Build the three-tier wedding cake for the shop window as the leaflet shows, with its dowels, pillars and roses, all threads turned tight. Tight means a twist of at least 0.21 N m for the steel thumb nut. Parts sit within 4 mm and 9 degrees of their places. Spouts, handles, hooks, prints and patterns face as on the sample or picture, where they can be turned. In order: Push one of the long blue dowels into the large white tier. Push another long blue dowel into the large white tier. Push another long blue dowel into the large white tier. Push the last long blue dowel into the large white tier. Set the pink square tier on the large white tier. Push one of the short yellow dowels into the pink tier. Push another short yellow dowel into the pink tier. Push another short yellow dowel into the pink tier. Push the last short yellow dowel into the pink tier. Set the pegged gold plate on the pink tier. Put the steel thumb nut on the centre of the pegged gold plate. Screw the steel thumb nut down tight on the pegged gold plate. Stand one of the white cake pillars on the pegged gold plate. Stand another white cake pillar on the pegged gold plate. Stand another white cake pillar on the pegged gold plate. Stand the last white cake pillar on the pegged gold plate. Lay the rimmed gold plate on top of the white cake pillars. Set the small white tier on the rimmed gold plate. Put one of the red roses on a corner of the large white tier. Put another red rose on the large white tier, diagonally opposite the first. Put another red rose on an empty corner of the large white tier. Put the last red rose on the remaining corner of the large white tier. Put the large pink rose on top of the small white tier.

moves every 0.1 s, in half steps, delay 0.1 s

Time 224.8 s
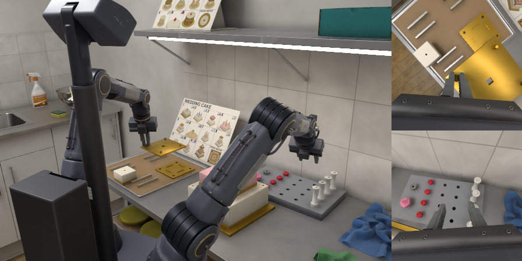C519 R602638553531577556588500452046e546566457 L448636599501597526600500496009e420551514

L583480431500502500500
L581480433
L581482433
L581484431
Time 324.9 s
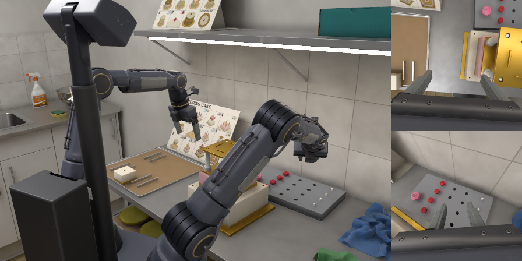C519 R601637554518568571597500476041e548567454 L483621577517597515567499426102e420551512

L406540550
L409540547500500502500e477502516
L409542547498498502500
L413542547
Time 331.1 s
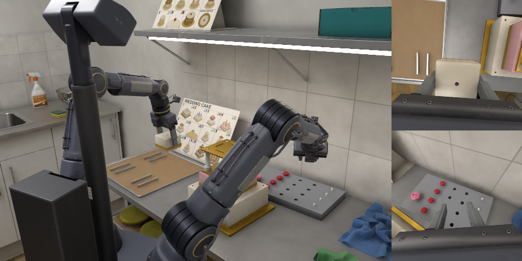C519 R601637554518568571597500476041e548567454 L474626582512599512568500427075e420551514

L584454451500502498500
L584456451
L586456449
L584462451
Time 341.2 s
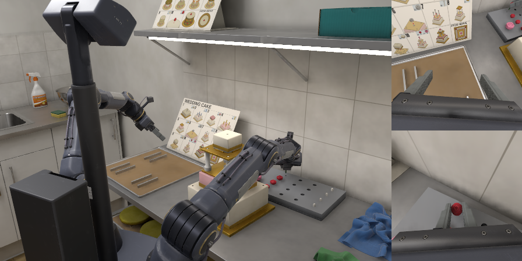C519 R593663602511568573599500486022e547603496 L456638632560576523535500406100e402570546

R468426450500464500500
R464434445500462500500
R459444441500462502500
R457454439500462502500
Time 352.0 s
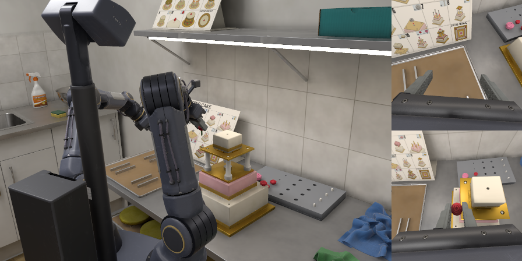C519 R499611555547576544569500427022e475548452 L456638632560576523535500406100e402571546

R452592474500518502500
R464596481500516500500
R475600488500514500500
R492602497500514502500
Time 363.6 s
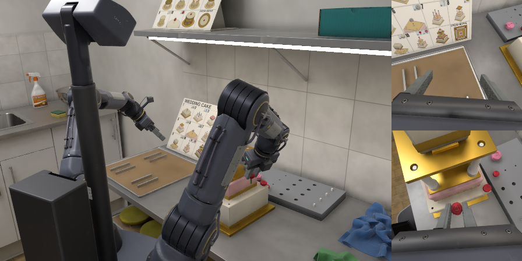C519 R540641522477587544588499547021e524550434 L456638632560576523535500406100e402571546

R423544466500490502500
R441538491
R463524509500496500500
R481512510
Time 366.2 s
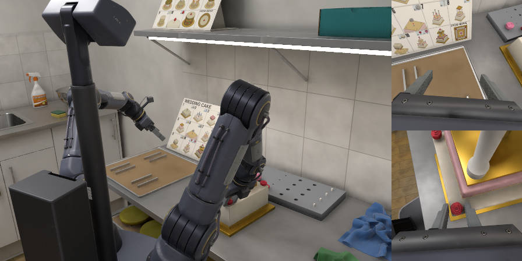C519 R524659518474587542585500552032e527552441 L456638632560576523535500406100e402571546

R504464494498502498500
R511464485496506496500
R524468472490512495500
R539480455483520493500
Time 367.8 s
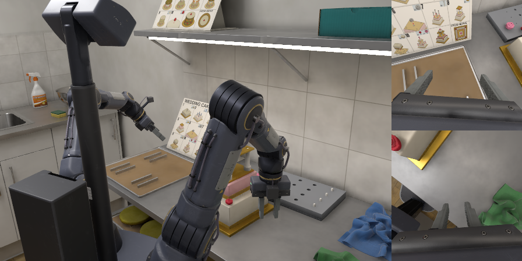C519 R553655484500600501600500500032e521550429 L456638632560576523535500406100e402571546

R500500496498500500500
hold
hold
B501504495
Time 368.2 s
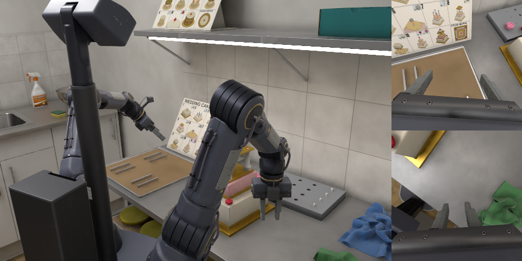C519 R553655484500600500600500500032e521550429 L456638632560576523535500406100e402571546

B504515481
B508528464
B510537452
B510536453
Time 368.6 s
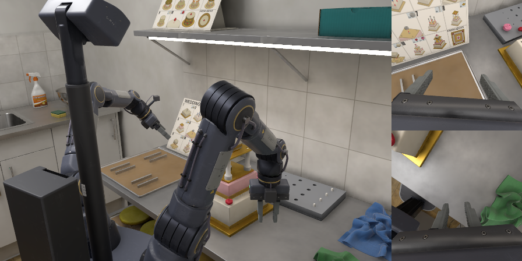C519 R547655480500600500599500489032e512550429 L467638639562576516524500403100e404571557

B508529463
B505515480
B505510486
B510517476
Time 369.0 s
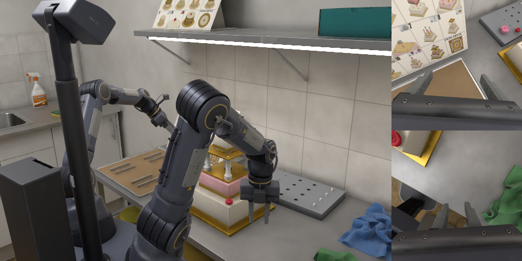C519 R544655478500600500598500481032e504550430 L476637642563576512517500402100e407571566

B517530459
B521537452
B520535456
B515525467
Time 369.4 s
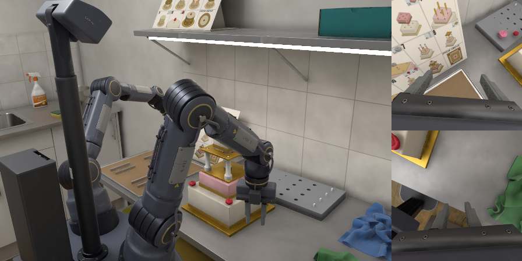C519 R539655480500600499595500469032e494550436 L493639651564576503504500400100e415571583

B506511485
hold
hold
hold
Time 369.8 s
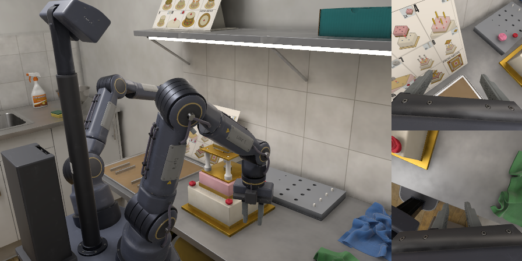C519 R539655478500600500595500467032e491550437 L495637650564576502503500400100e417570586

hold
hold
hold
hold
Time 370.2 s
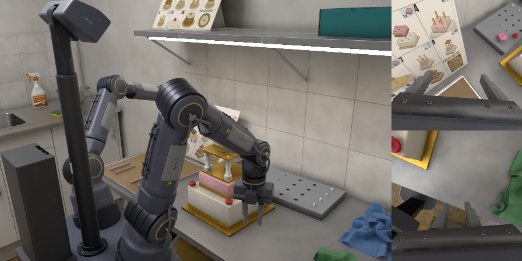C519 R539655479500600500595500468032e491550437 L495638651564576502503500400100e417571586

hold
L502500496500500500460
L511502485500502500460
L526506472500506498460
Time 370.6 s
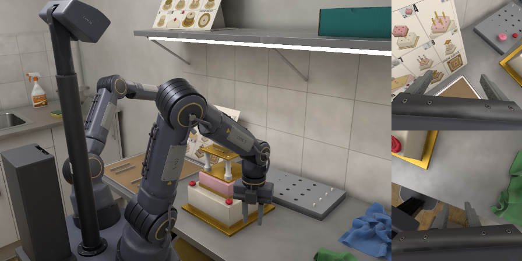C519 R539655479500600500595500468032e491550437 L497639649565576501502500400100e417571586

L546512452500510498500
L563518435500512498460
L569522428502514498463
L570522424500518496500
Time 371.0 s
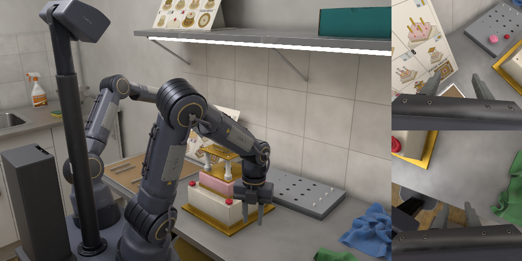C519 R539655479500600500595500467032e491550437 L509642637565575496494500400060e422571585

L570522426500518496500
L570522426500518496500
L570522424500520496500
L568522426500520496500
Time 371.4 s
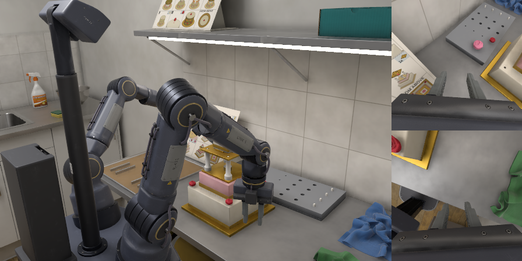C519 R539655479500600500595500468032e491550437 L525648621566574486479500402042e429574584

L567524429500520496500e550524494
L570524424500520496500
L570524426498520496500
L568524426498520496500
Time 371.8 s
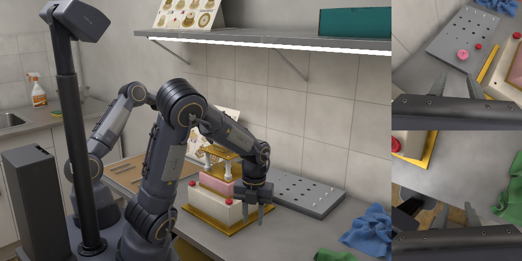C519 R539655479500600500595500468032e491550437 L542654604565572474463500407042e440580583

L568526426498520496500
L566526427500518496500
L567528429500518496500
L567528429498518496500
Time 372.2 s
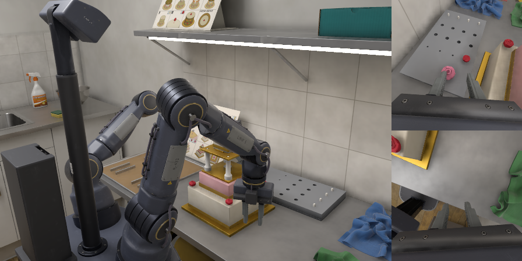C519 R539655479500600500595500468032e491550437 L555659590563570466452500412042e452589580

L565532431498516496500
L561532435500514496500
L544532450500510498500
L526526472500506498500
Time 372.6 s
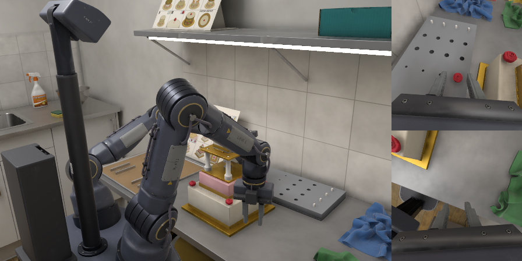C519 R539655479500600500595500468032e491550437 L569667576560569458442500418042e463602575

L509512487
hold
hold
L498498500
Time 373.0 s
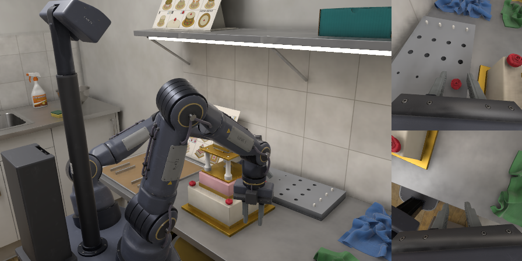C519 R539655479500600500595500467032e491550437 L570669575559568457441501419042e465604574

hold
L496500500
L496508500
L496518500
L496530500
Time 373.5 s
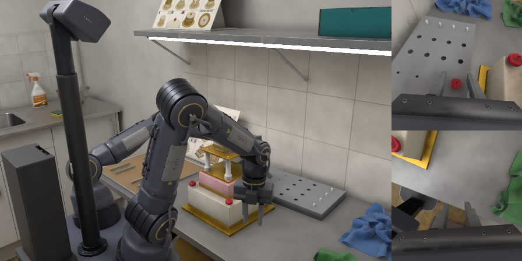C519 R539655479500600500595500467032e491550437 L570670575560568458442501419042e465605575

L496536500
L498528500
L498518500
hold
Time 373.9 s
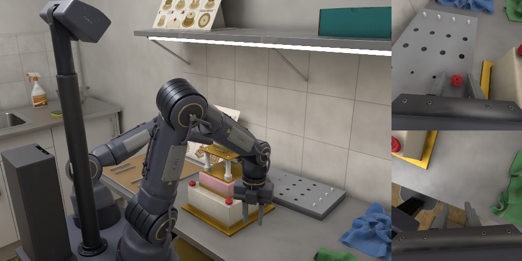C519 R539655479500600500595500468032e491550437 L570677575560568457441500419042e466609576

hold
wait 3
L496500502
hold
hold
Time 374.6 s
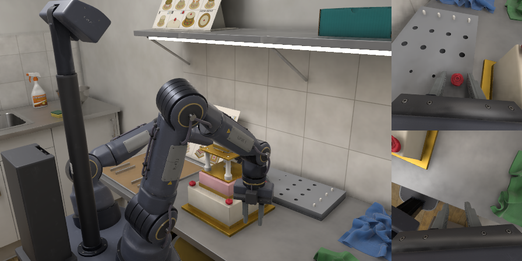C519 R539655479500600500595500468032e491550437 L570677575560568457442501419042e466609576

hold
L498500498500500500477
hold
hold
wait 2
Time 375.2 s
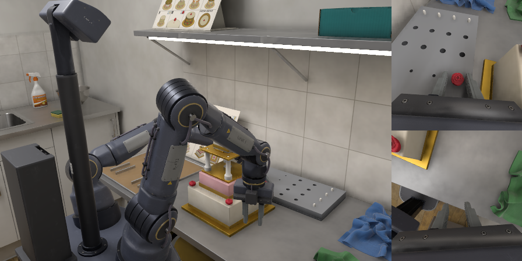C519 R539655479500600500595500468032e491550437 L570678575559568457441500419024e466609576

hold
L498496500
L498482500
L496466500500500500496
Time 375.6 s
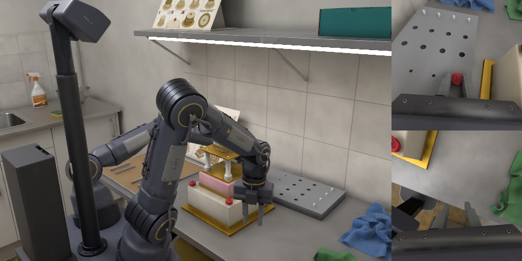C519 R539655479500600500595500468032e491550437 L570677575559568457442500419022e466608576

L492458505
L485458509500502500500
L464452523500506500500
L440450533500508500500e464454521
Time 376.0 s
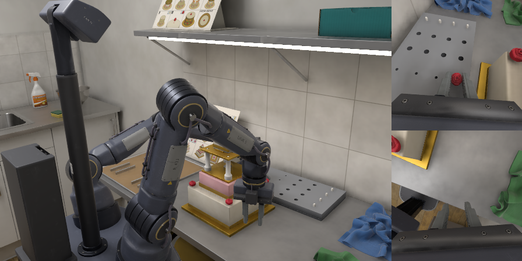C519 R539655479500600500595500468032e491550437 L568669577559568457441500420022e462602577

L425448542500510500500
L419450543500512500500
L415454543498514500500
L413458541498514500500
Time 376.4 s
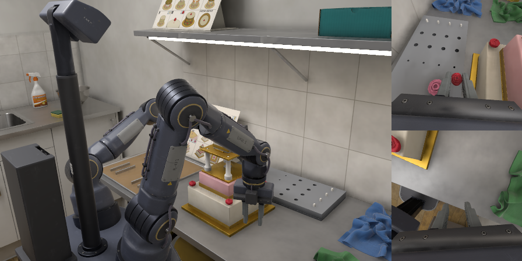C519 R539655479500600500595500468032e491550437 L550657587555568452434500425021e450591583

L409460539500514500500
L406462533500514500500
L411470519500512500500
L426480502500510500500
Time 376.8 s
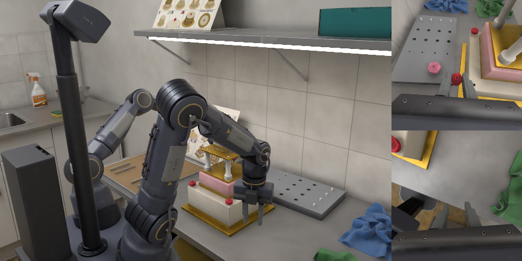C519 R539655479500600500595500467032e491550437 L533650594551568447428500431021e437583588

L460492475500510502500
L494502454500508502500
L516508453500506500500
L519508462500504500500
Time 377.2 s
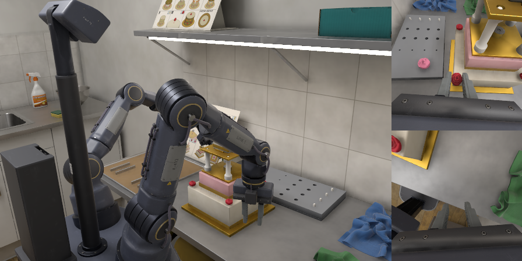C519 R539655479500600500595500467032e491550437 L526649588547568444423500436021e435580586

L512504477
L503500492
hold
hold
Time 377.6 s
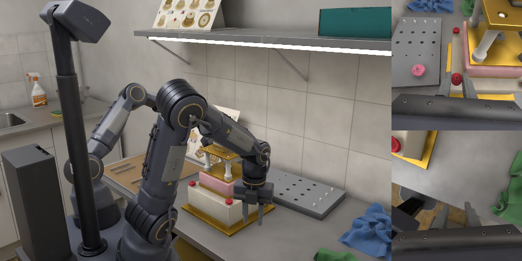C519 R539655479500600500595500468032e491550437 L529650584546568443423500437021e436580586

L498508500502500502500
L496520502504500504500
L496524502502500504500e514506497
L498522500
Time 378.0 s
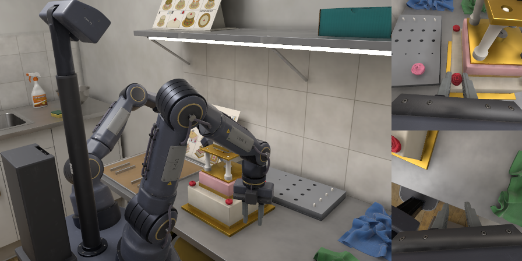C519 R539655479500600500595500468032e491550437 L529653584545570445423499437021e438581585

L498522498
L498528500
L496536500502500502500
L498536500
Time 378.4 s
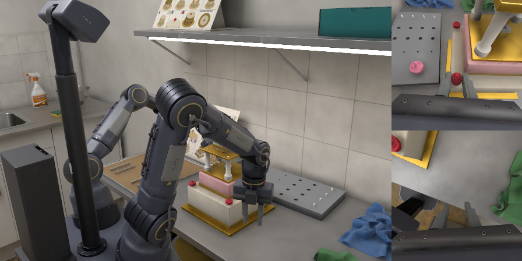C519 R539655479500600500595500468032e492550438 L529656584545569444422500437022e438582586

hold
hold
hold
hold
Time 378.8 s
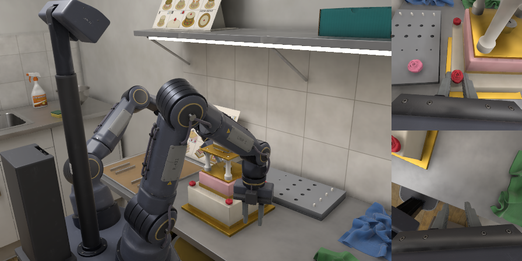C519 R539655479500600500595500467032e492550438 L529658584545570444422500437021e439583586

L494510500
L496506500
L496498500
L496490500
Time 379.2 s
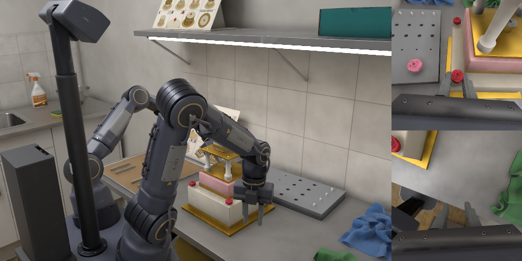C519 R539655479500600500595500467032e492550437 L529658584545570444422500437021e439583586

L496484500
L498480500
L498484500
L498488498
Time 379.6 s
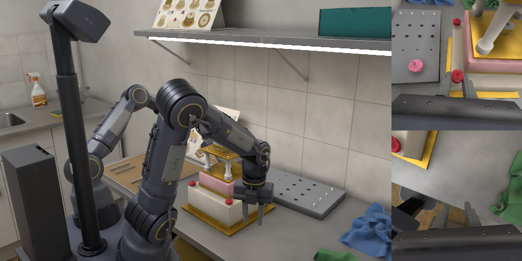C519 R539655479500600500595500468032e491550437 L529655585544571445423499437021e438581585

hold
hold
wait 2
L498500500498500498500
L498504500496500494500
